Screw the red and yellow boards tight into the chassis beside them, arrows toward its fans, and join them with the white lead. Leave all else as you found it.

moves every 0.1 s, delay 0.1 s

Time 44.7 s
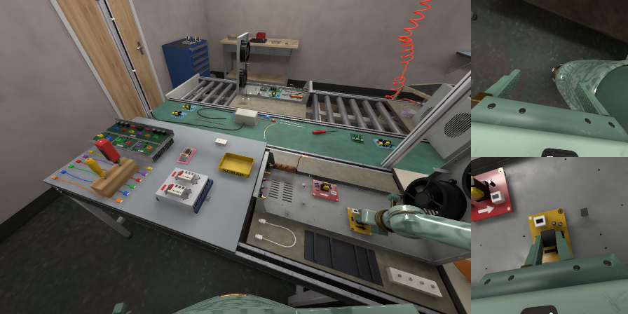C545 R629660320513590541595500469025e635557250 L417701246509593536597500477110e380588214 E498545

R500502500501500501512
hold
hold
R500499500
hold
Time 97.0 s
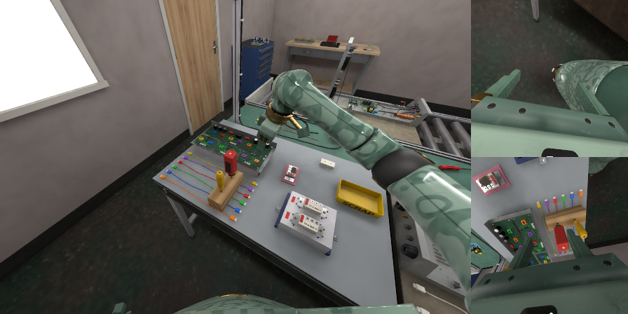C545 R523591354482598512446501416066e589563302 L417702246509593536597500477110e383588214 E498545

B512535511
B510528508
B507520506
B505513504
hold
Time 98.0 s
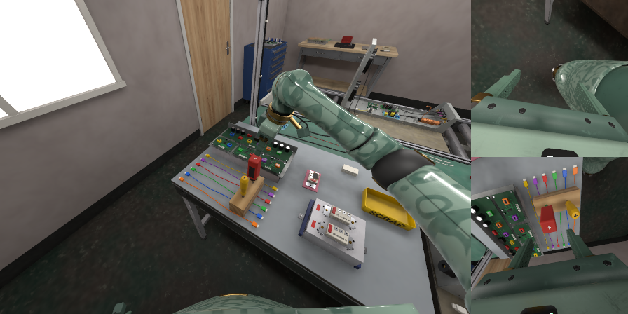C545 R523591354481597512446500416066e586563304 L417701246509593536597500477110e379588214 E498545

hold
hold
R495513504
R490528508
R487536510499500500500
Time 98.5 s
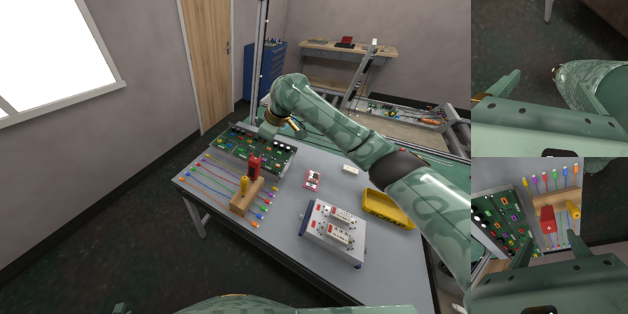C545 R521595355481597512446500416066e585564304 L417701246509593536597500477110e379588214 E498545

R489538510
R493538506
R497537502
R499536500
R500533500
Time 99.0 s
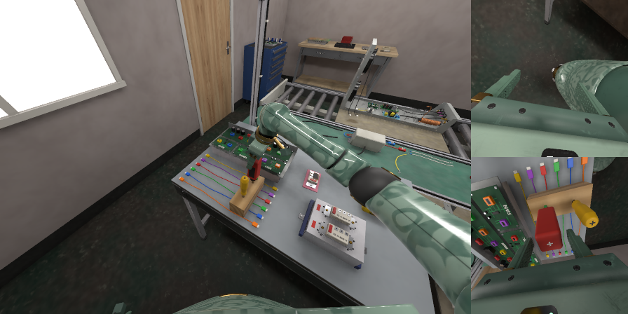C545 R517616358482598511447500415066e578574302 L417701246509593536597500477110e380588214 E498545

R501524500
R501514500
R500506499
hold
hold
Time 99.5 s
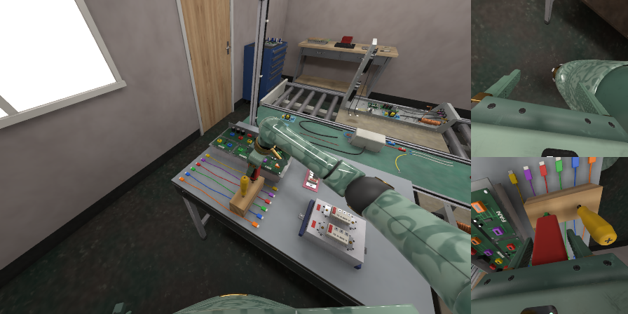C545 R518625358482598512447500415066e577580299 L417701246509593536597500477110e380588214 E498545

hold
R500499500500500500460
R500499500500500499460
R500500500500500500460
R500500500500500500500
hold
R500499500500500500460
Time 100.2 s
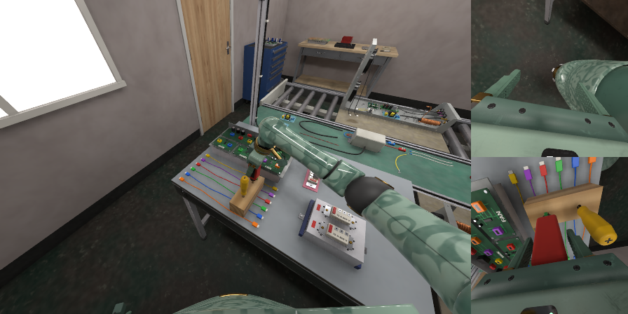C545 R518625358482598511446500416065e576580299 L417701246509593536597500477110e380588214 E498545

R500500500500500500460
hold
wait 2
R500486499
R500472499
R500463500
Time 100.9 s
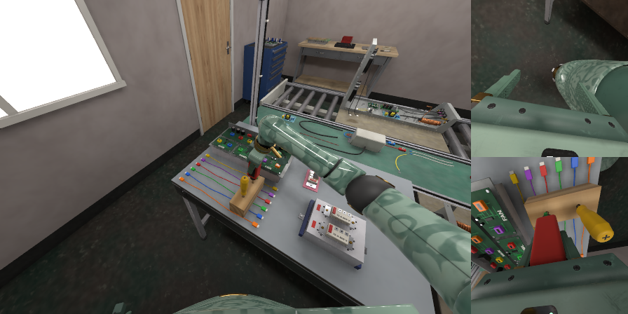C545 R517621358482598512446500416042e577579299 L417701246509593536597500477110e380588214 E498545

R500461500
R501457500e501480509
R500453499
R500448499
R501445499
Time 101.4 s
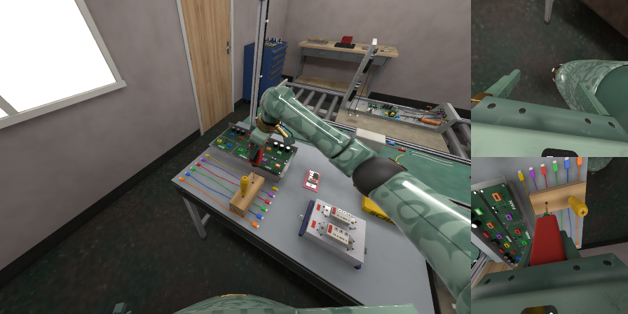C545 R518600358482598511446500416042e578569304 L417702246509593536597500477110e380588214 E498545

R509446500500504500500
R519451499500510500500
R534465499500518500500
R546481499500524500500e534487490
R551492499500527500500
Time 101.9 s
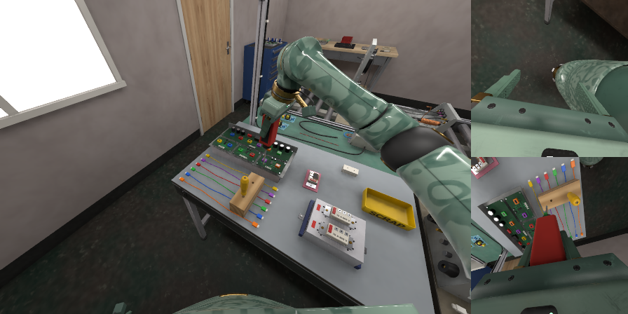C545 R528577358485598515431500427042e586551307 L417702246509593536597500477110e380588214 E498545

R552497498500527500500
R552499498500527500500
R552499498500527500500
R551498498500527500500
R551498498500527500500e525496481
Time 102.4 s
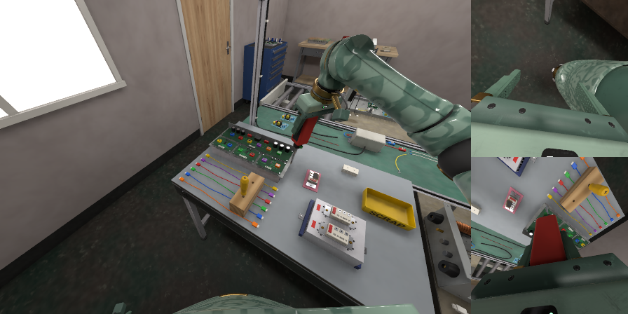C545 R556576357494597521405500470042e605548297 L417702246509593536597500477110e380588214 E498545

R551499497500527500500
R551499497500527500500
R550498498500526500500
R546499498500524500500
R534499498500518500500
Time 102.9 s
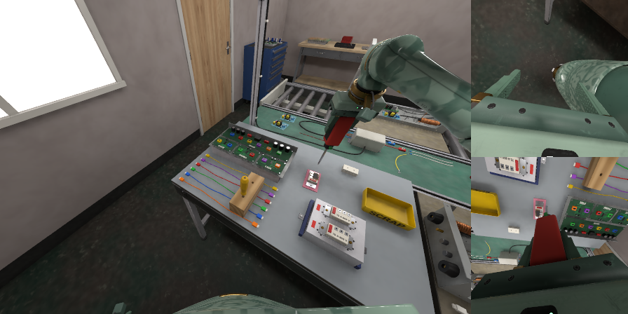C545 R583576356504597522402500520042e617545287 L417702246509593536597500477110e380588214 E498545

R519498498500510499500
R508498499500505499500
hold
hold
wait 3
R499498499
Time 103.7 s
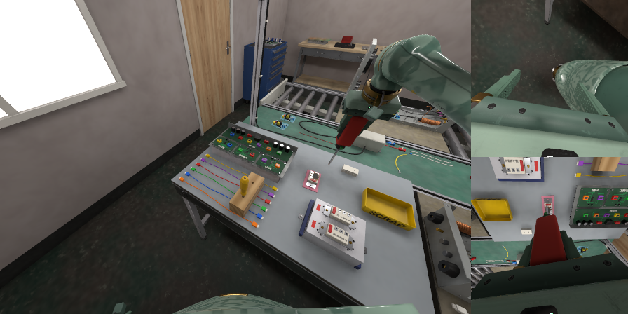C545 R591576356508597521406500533042e620544283 L417702246509593536597500477110e380588214 E498545

R499498499
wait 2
B500499500
B499497499
B497493498
B495488497
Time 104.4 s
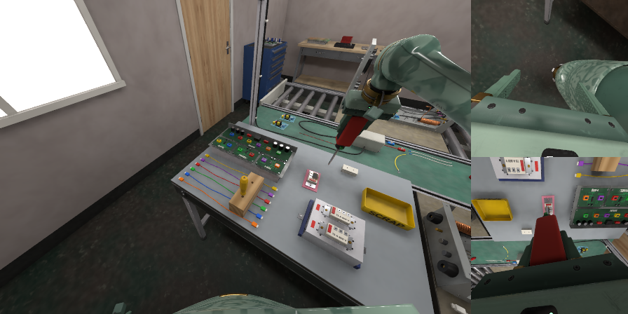C545 R591576355508597521406501533042e620544284 L417702246509593536597500477110e380588214 E498545

B494484495
B493481494
B491478493
B489474492
B488471491
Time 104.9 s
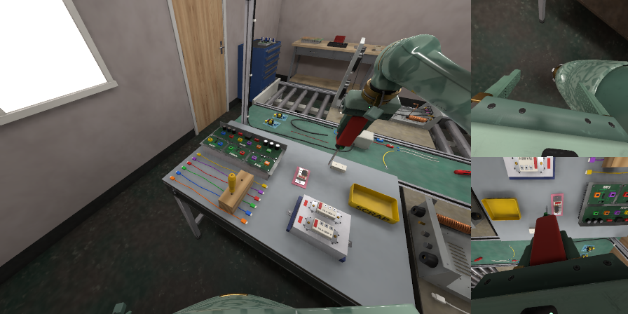C545 R591576355508597521406501533042e619544284 L417702246509593536597500477110e378588214 E498545

B488468491
B487465490
B485463489
B484461488
B483459487
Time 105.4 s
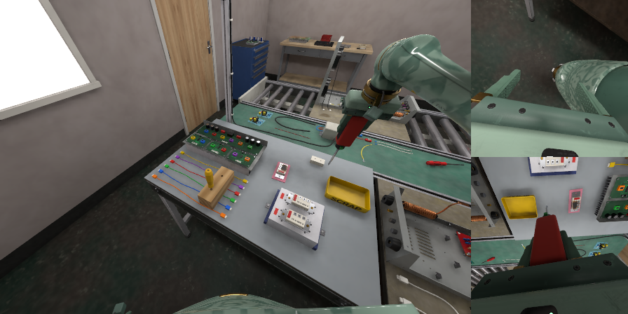C545 R591576355508597521406500533042e618544285 L417702246509593536597500477110e378588214 E498545

B483457487
B482455486
B481454486
B481453486
B481453486
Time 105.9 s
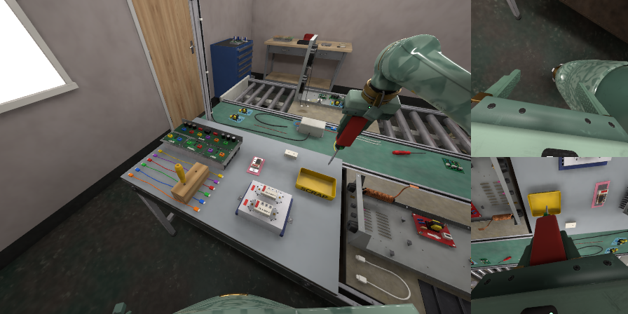C545 R591576355508597521406500533042e617544285 L417702246509593536597500477110e377588214 E498545

B481453486
B481453486
B481453486
B482454486
B482456486
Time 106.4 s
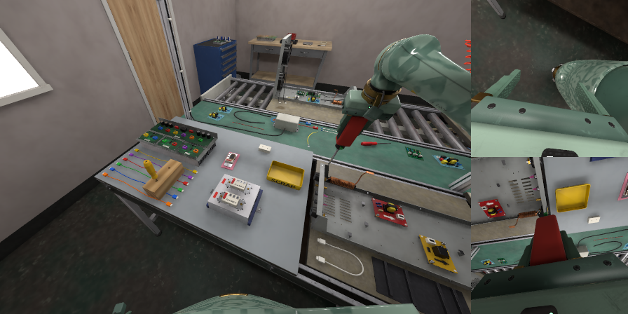C545 R591576356508597521406500533042e617544285 L417702246509593536597500477110e377588214 E498545

B483457487
B483459488
B484461488
B485463489
B487465490
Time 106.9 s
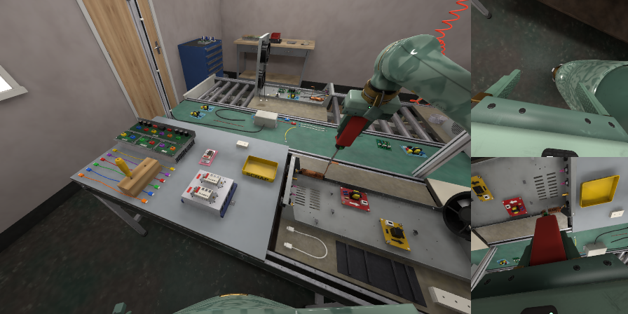C545 R591576356508597521406500533042e618544285 L417701246509593536597500477110e377588214 E498545

B488469490
B489472491
B490475492
B491478494
B493482495
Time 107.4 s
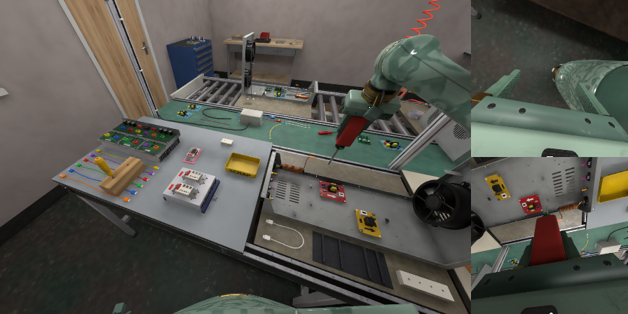C545 R591576356508597521406500533042e620544284 L417701246509593536597500477110e379588214 E498545

B494486496
B496489496
B497493498
hold
hold
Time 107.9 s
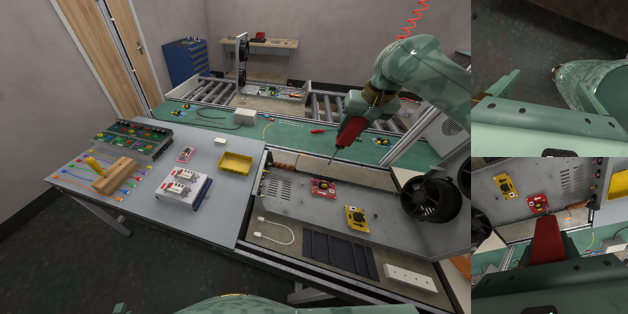C545 R591576356508597521406500533042e620544284 L417701246509593536597500477110e379588214 E498545

hold
R500515500
R502532500
R503544500
R502548501
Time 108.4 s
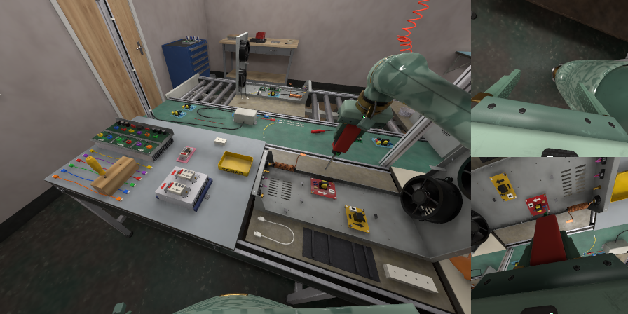C545 R591588356508597521406500534042e621549282 L417701246509593536597500477110e379588214 E498545

R502550500
R502550500
R503547500
R502542500
R501530500
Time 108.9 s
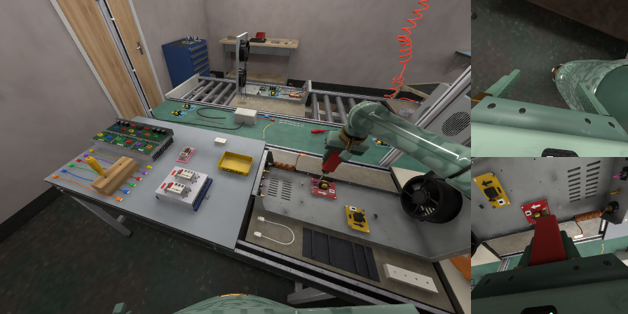C545 R592612356508597521406501533042e620558280 L417701246509593536597500477110e379588214 E498545

R500516500
R500506500
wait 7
R500498499
hold
hold
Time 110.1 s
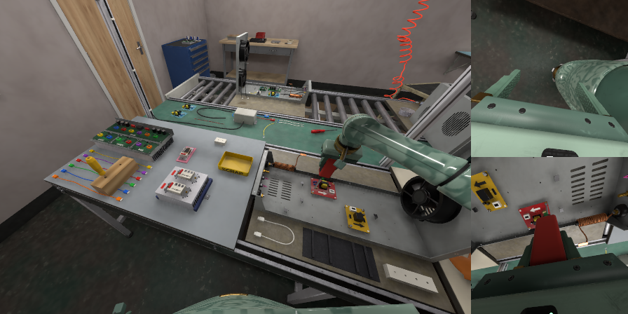C545 R593619356508597521406501533042e619562279 L417702246509593536597500477110e380588214 E498545

hold
R502503500
R503507501500499500500
R501508500
R500507500
R500507500
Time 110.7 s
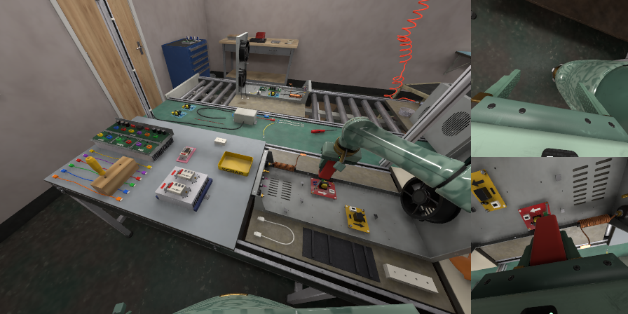C545 R594622357508597521405501532042e619563279 L417702246509593536597500477110e379588214 E498545

R500506499
R500506499
R500505499
R500505499
hold
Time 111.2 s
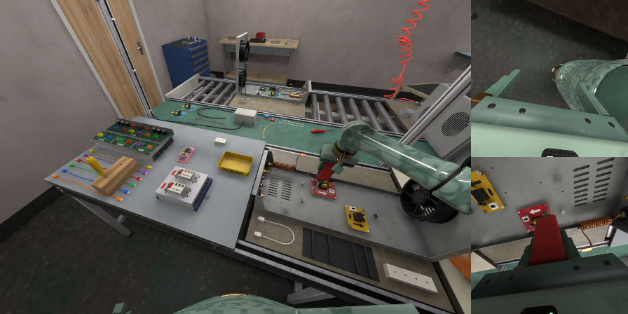C545 R594625357508597522405500532042e619565279 L417702247509593536597500477110e380588215 E498545

hold
hold
R500505500
hold
hold
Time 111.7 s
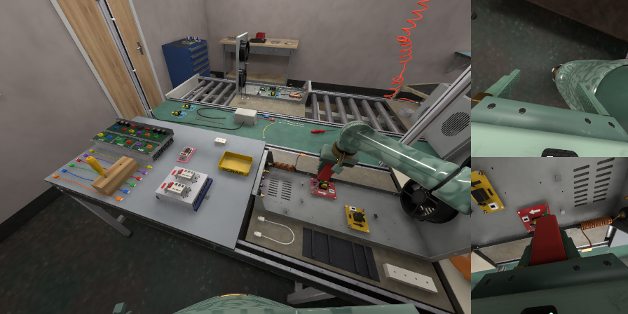C545 R594625357508597521405501532042e619565280 L417702247509593536597500477110e380588215 E498545

R501506499
hold
hold
hold
hold
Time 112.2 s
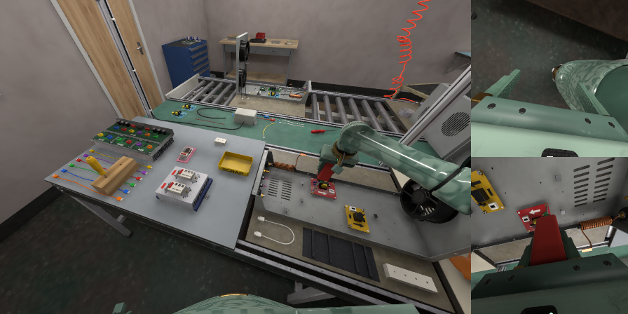C545 R594625357508597522405500532042e619565279 L417702247509593536597500477110e380588215 E498545

R500506500
hold
hold
R501506500
hold
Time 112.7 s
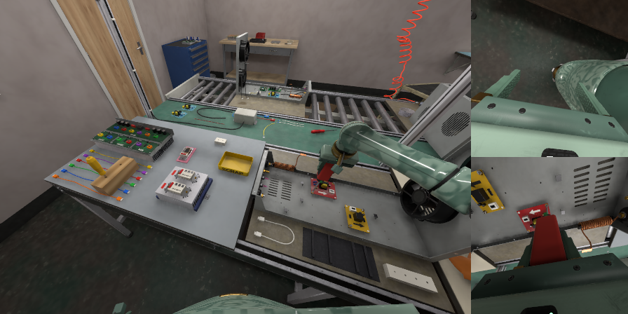C545 R594625357508597521405501532042e619565280 L417702247509593536597500477110e380588215 E498545

hold
hold
R500506499
hold
hold
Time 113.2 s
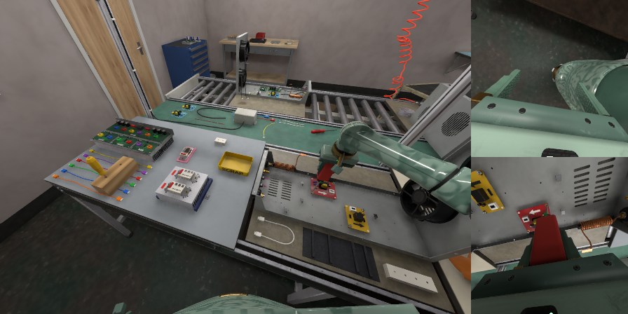C545 R594625357508597522405501532042e619565279 L417702247509593536597500477110e380588215 E498545

R501506500
hold
hold
hold
hold
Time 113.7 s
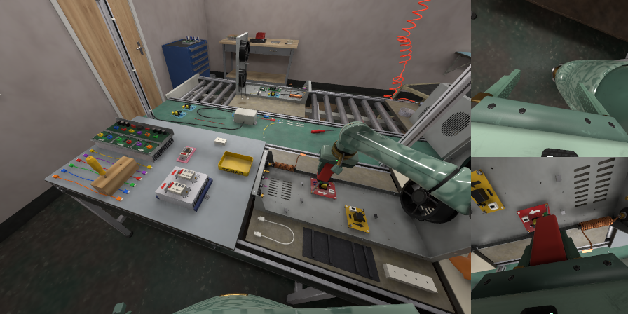C545 R594625357508597521405501532042e619565280 L417702247509593536597500477110e380588215 E498545

hold
hold
hold
hold
hold
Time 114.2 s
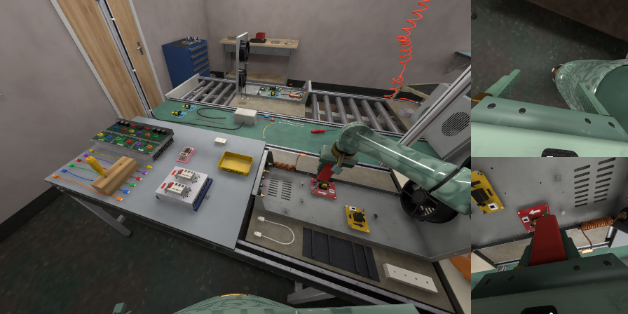C545 R594626357508597521405501532042e619565280 L417702247509593536597500477110e380588215 E498545

hold
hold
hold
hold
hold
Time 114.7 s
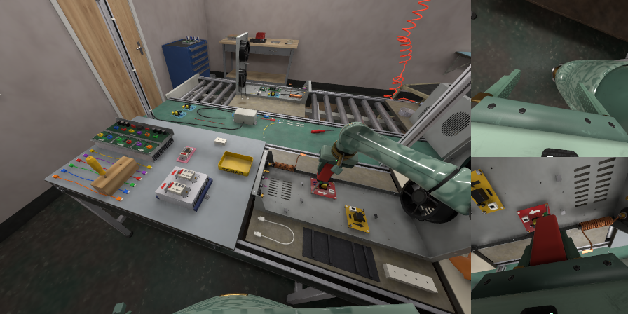C545 R594626357508597521405501532042e619565279 L417702247509593536597500477110e380588214 E498545

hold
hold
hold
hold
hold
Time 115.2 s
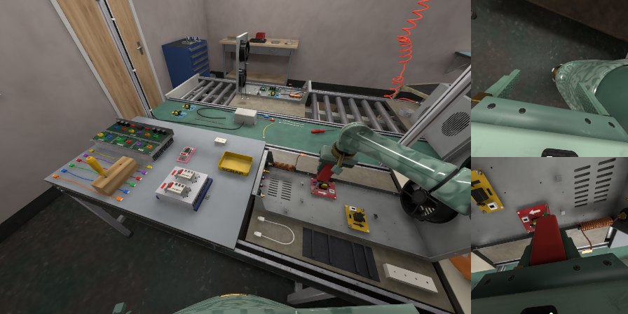C545 R594626357508597521405501532042e619565279 L417702247509593536597500477110e380588214 E498545

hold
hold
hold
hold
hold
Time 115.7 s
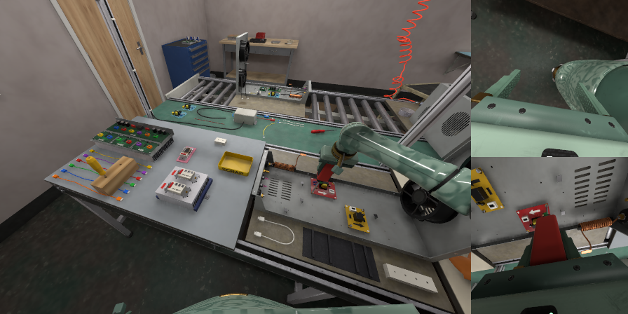C545 R594626357508597522405501530042e619565279 L417702247509593536597500477110e380588215 E498545

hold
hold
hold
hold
R501502500500499500500
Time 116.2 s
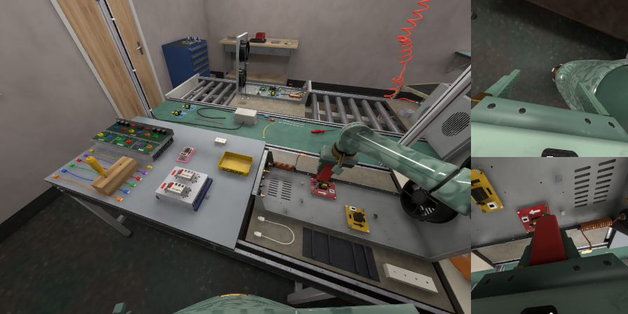C545 R594626357508597522405501531042e619565279 L417702247509593536597500477110e380588214 E498545

R500499500500497500500
R501490500500498500500
R501479500500499500500
R505465502500497500500
R511460503500493499500
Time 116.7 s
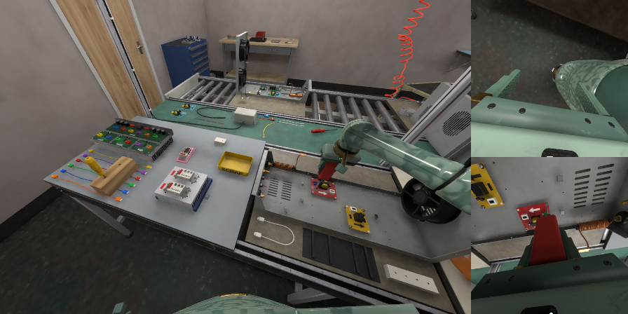C545 R594621357506597522403500525042e619564278 L417701246509593536597500477110e379588213 E498545

R524477509500485500500
R536492517500477500500
R542499519500473500500
R541500518501473500500
R538505517501477500500
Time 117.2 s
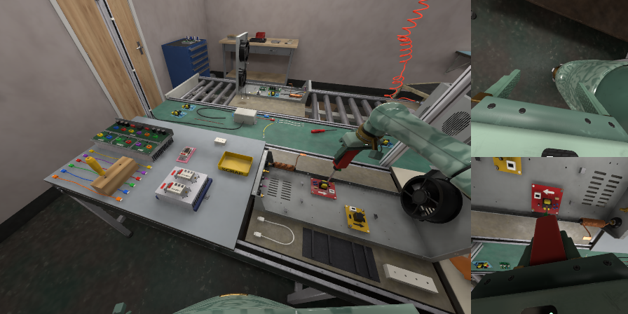C545 R610613364497598521401500489042e620560279 L417701246509593536597500477110e379588214 E498545

R533511515501482499500
R521513509501490499500
R510510504
R503505500
R500500499500500499500
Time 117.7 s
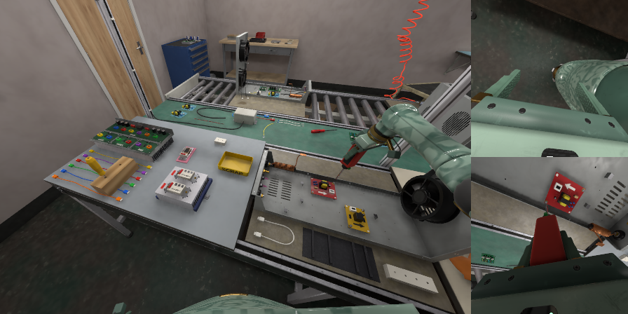C545 R622618369493597521405500467042e614561286 L417701246509593536597500477110e379588214 E498545

hold
R500499500
hold
hold
hold
R500503499
